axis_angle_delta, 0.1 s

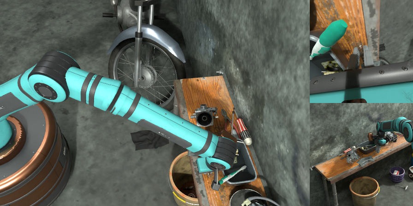R 930 415 28, -15 14 -98, -68 -73 0, 12. Camera 1085 -93 1047, -40 49 -78, 78 62 -1

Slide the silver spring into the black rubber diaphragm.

position: -0.6 1.5 4.8; rotation: -0.49 -0.35 -0.80 2.5; gripper: 0.8
